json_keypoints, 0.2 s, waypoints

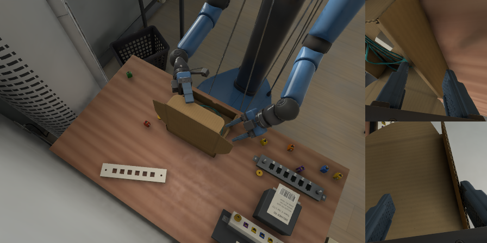R 562 -24 201, 69 72 5, -7 0 100, 94. L 493 142 75, 46 -50 -74, 47 84 -28, 49. Base. Camera 875 191 944, -32 -25 -92, -60 80 -1
{"right": {"points": [479.0, -110.4, 195.6, 566.0, -23.9, 144.6, 558.5, -24.3, 258.3]}, "left": {"points": [437.9, 201.4, 163.3, 508.7, 170.9, 65.1, 476.3, 112.7, 84.3]}, "base": [0.0, 0.0, 0.000]}

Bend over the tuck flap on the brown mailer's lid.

{"right": {"points": [479.1, -110.6, 192.4, 564.8, -24.1, 139.3, 559.3, -23.8, 253.2]}, "left": {"points": [438.7, 201.3, 162.9, 509.5, 171.1, 64.5, 477.0, 113.0, 83.3]}, "base": [-0.1, -0.1, 0.000]}
